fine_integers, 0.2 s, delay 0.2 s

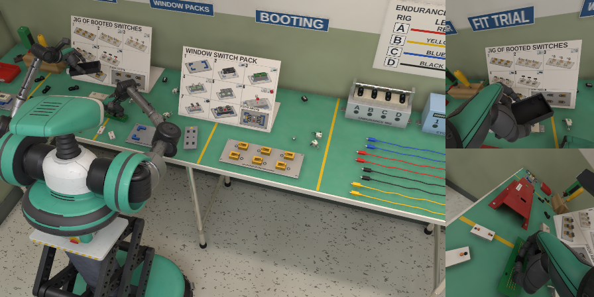R 564 166 5, 1 -1 -100, 13 99 -1, 4, tips 17 32 107, 18 58 109, 6 43 74, -10 40 66, -21 39 60. L 631 302 203, 19 -43 -88, -91 -42 0, 31, tips 15 -15 124, 15 -77 125, 6 -45 63, -10 -43 56, -22 -42 51. Base. Camera -594 -790 1338, 62 24 -75, 31 -95 -6
56370,16632,475,2080,31257,-140,356,1706,3200,10718,1817,5776,10908,619,4336,7428,-986,3987,6617,-2089,3872,5972,63073,30182,20345,23704,-15218,5863,3131,1532,-1483,12420,1522,-7750,12518,622,-4478,6251,-985,-4312,5554,-2201,-4198,5110,0,0,0

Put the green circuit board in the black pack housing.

55825,13620,7293,2081,31254,-136,0,1801,4098,10205,1957,4893,10286,624,4348,6904,-981,3980,6144,-2011,3981,5506,63046,30169,20391,23706,-15221,5866,1606,1772,-4180,11817,1799,-5140,11913,622,-4480,6243,-1001,-4244,5583,-2167,-4202,5125,-3,19,1
